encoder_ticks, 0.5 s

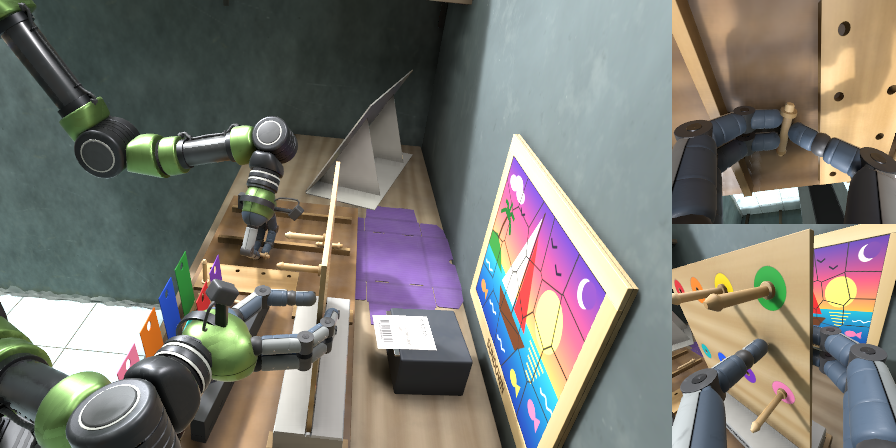R joints 41 20 87 94 -105 17, 636 -394 228, 91 41 0, 41 -91 0, 31, tips 0 -25 145, 12 24 147, -12 23 146. L joints -14 26 80 44 -108 95, 575 16 27, -2 -4 -100, -39 -92 4, 5, tips 0 12 129, 12 -10 130, -12 -10 130. Torso joints 585. Base. Camera 565 -845 614, 16 85 -50, 99 -13 9
2514,2275,3036,3123,856,2246,31,0,-25,145,12,24,147,-12,23,146,1888,2348,2958,2552,820,3126,5,0,12,129,12,-10,130,-12,-10,130,585,0,0,2048

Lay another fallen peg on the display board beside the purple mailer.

2514,2275,3036,3123,856,2246,30,0,-25,145,12,23,147,-12,23,146,1944,2424,2856,2516,915,3177,4,0,11,128,12,-9,130,-12,-10,131,585,0,0,2048
